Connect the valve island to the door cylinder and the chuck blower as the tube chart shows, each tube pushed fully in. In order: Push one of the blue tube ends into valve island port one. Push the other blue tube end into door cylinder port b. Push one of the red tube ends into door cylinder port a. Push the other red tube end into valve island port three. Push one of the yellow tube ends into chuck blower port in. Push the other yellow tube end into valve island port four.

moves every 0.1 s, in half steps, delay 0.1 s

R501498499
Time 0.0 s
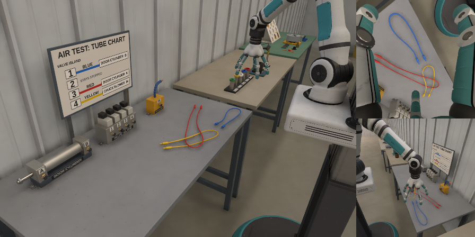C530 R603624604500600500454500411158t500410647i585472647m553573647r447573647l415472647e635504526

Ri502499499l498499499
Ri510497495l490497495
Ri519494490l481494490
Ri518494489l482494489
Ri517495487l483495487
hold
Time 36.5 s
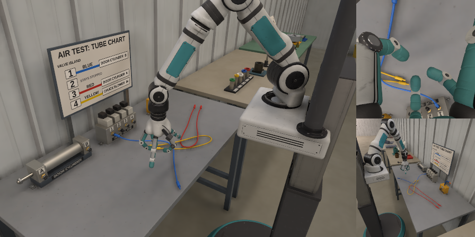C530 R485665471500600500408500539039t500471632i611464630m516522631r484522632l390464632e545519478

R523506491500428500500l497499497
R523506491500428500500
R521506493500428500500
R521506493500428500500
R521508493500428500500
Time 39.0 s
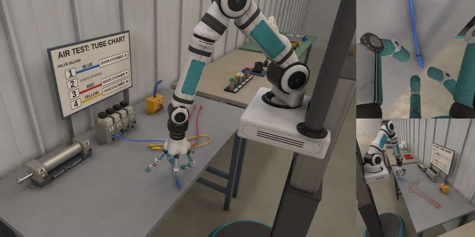C530 R503682463500600500558500419039t500472632i612463630m516522632r483522632l389464631e540524471

R494558500
R501544501
R504530501
R503514500
hold
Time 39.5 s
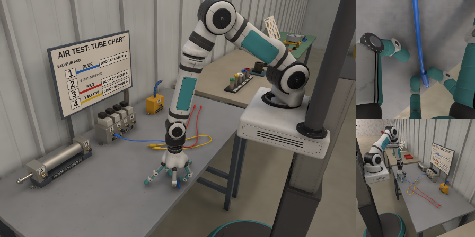C530 R502696463500600500559500419039t500472632i612463630m516522632r483522632l389464631e531535469

hold
hold
R503502503
R503504503t500501500i501500499m499499500r501499500l498499498
Rt500505500m497496500r503497500
hold
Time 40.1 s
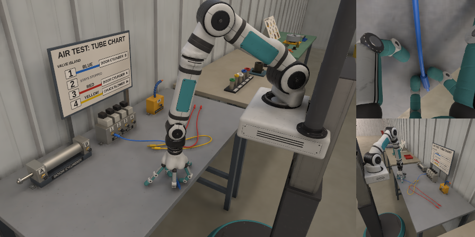C530 R501697463500600500559500419039t500473632i612463630m516522632r484522632l389464631e530536469

Rt500504500m497496500r503496500
Rt500504500m497496500r503496500
hold
Rt500504500m497496500r503496500
Rt500504500m497496500
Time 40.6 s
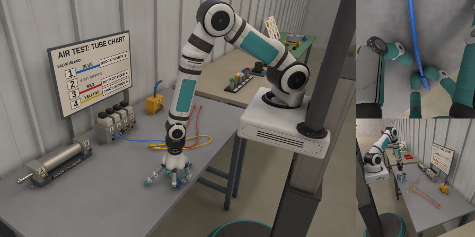C530 R502697463500600500559500419025t500480632i611464631m512517632r487517632l387463629e530536469

Rt500504500r503496500
Rt500504500m496497500r504496500
Rt500504501m496496500
Rt500504501r504496500
R501502501t500505500m495496499r505496499
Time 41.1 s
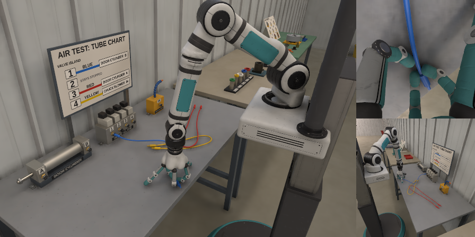C530 R502697463500600500559500419016t500485633i611464631m511513633r489513633l387463629e530536469

Rt500506499m498500499r505496499
Rt500506499r505496499
Rt500506499r505496499
Rt500504499r505496499
Rt500500499r506496501
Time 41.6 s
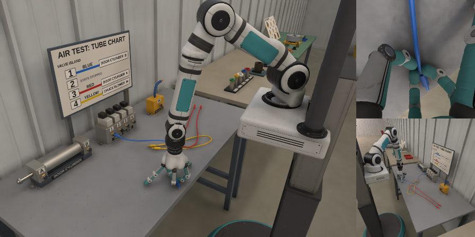C530 R501697463500600500559500419008t500492633i611464631m511513633r492507633l387463629e530536469

Rr506496501
Rm498500499r506496500
Rr505497500
Rm497500499r502500499
Rt500508493i500500499m493495494r506495494l501501501
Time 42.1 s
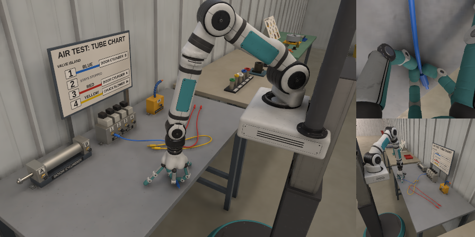C530 R501696463500600500559500419005t500491633i611464631m512512633r495503634l387463629e530536469

Rt500515487i497501502m489489489r510490488l504501504
Rt500518483i495502504m487486485r513487483l507502506
R503496503i494502505m487487486r512487484l507502506
R501488501i494502505r513487485l506502505
R503476500t500516484i495502504l506502505
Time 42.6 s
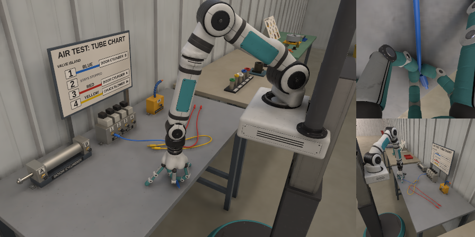C530 R502697463500600500559500419002t500493631i606466635m511510632r495502632l392465634e530536469

R503464500t500515486i496501503m488489488r512488487l505502504
R503454500t500512489i497501502m490491491r510490490l505502504
R503452500t500509493i497501502m492494494r508493494l505502503
R501468501t500508494i499500501m493495495r508494495l503501502
R501486501
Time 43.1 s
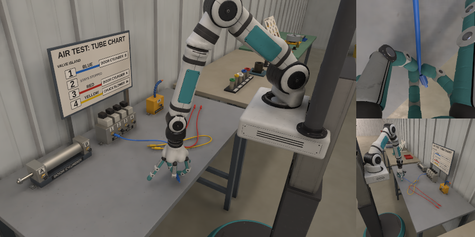C530 R502687463500600500559500419002t500493632i598468641m511510632r495502633l401468641e536529471

Ri501500499l502500501
Rm492494494l501500500
R503498497500502500500r508493494l501500500
R506494477500516500500l502501501
R501490456500534500500l504501502
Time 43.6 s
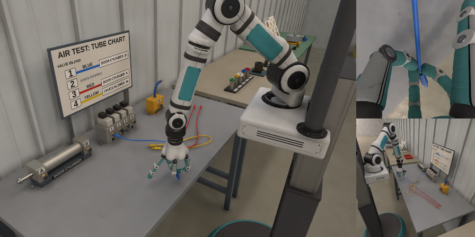C530 R502686462500600500557500418002t500493633i595469643m511510633r495502634l404469642e537527470

R476488453500552500500t500510491m491493492r509492492
R447488465500564500500t500512489m490492491r510491491
R431492490500570500500t500514488m489491490r511489489l503501501
R427494512500572500500t500515486m488489488r512488487
R431496524499572501500t500517483m487488486r513487485l503501501
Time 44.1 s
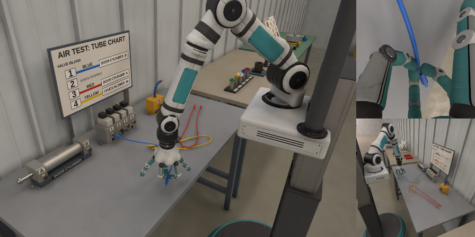C530 R492683454500600500514500401002t500493633i595470643m511510633r495502634l408470644e536529466

R434496527499572501500t500519482m487487485r514485483
R437498530500572500500
R438498531501572501500
R439498533501572501500t500518481
R441498534500572500500
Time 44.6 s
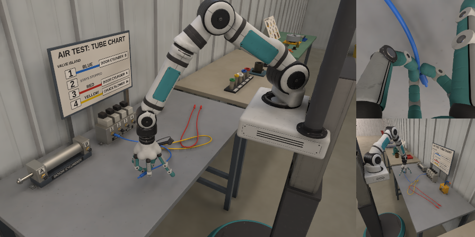C530 R473683461500600500449500414002t500493633i595470643m511510633r495502634l411471645e530536471

R438498537499572501500
R438498537500572503500
R437498539501572501500
R432498540500572500500
R428498544500570500500
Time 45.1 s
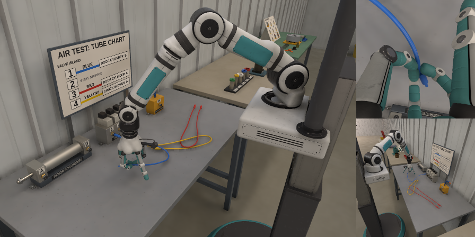C530 R456683470500600500406500465002t500493633i595470643m511509633r495502634l411471645e524545477

R428498547501564501500
R438498543501544501500m486487485
R454496533500524503500
R476496519t500517483m487488486r514486484
Rt500514487i503499498m489491490r512489488l503501501
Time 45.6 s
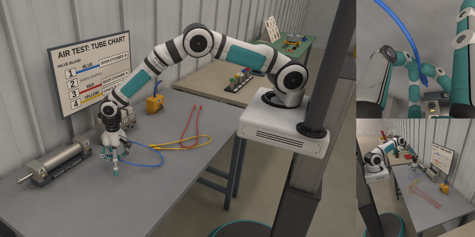C530 R438683481500600500401500512001t500493633i595470643m511509633r495502634l411471645e518557482

R503498500500500500500t500511491i502499498m491494493r510492492l504502502
Rt500509492i503499498m492495494r509493493l502501501
Ri504498497l499500500
R499498501500500503500t500510491m491494493
R482508507503506511500i505498497
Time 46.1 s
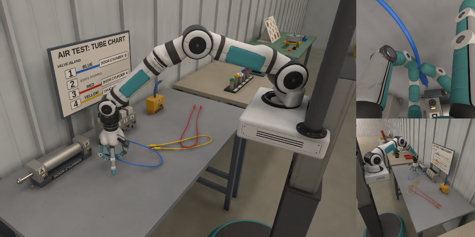C530 R437683481500600500401500513002t500493634i594470644m511510633r495502635l413472646e518558483

R465518513504512521500l499500499
R456522516506512528500
R458516517506512528500t500512489i503499498m490493491r510491490
R468508516506510523500t500513488m489491490r511489489
R477502511504506516500t500515486m488490489r512488487
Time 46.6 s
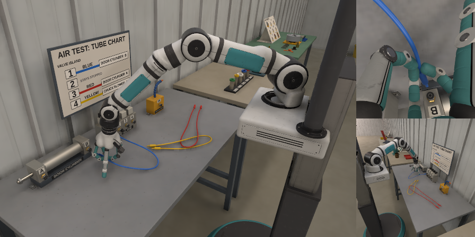C530 R427688484482598504404482521002t500493633i598468641m511510633r495502635l412472645e517561483

R489500506
R497498503500502503500t500511490i499500500m491493492r510491491l502500501
Rt500510491m492494493r509492492l501500501
Ri501500500
Rl499500500
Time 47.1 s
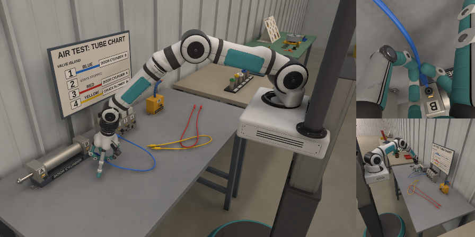C530 R423689486476597507406475524002t500493634i596468643m511509633r495502635l412472645e517562483

R500494503
R494490506i501500499
R490490507i499501501
R490494507i497501501
R494498506i498501501
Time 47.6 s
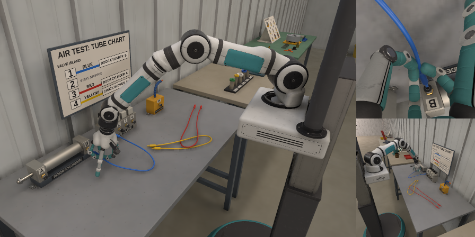C530 R422688487476597507406475524002t500493634i598468641m512509633r495502635l412471645e517562483

R497502506i499500500
R497502506i497501502
R497500506
R497498506501500501500
R497494506501500504500i499500500
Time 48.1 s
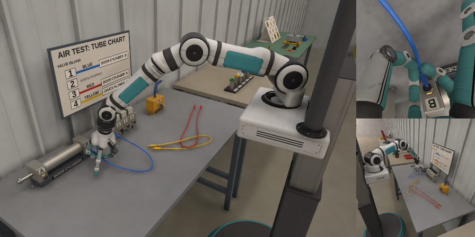C530 R420688488476597507406475524002t500493634i594470643m512509633r495502635l412471645e516565484

R497492503504500507500
R500488503506500508500
R499488501506500511500i498501501
R497488503507500513500i497501501
R497490503507500510500
